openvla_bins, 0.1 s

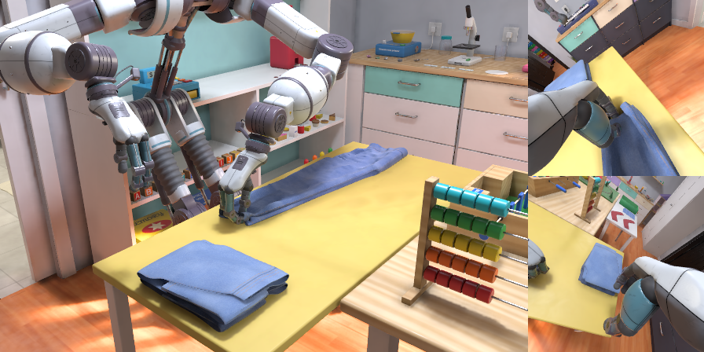R -291 -6 1139, -5 89 45, 62 38 -69, 69, tips 21 14 153, 30 102 154, 6 103 155. L -60 96 1360, 12 87 48, 64 -44 63, 2, tips 23 -53 148, 29 -74 153, 6 -76 153. Base. Camera 635, -2 -92 -39

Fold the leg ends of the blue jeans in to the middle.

128 128 128 128 128 128 148 128 128 128 128 128 128 128 128 128 129 128 128 129 128 128 0 128 128 128 128 129 128 128 129 128 128 128 128
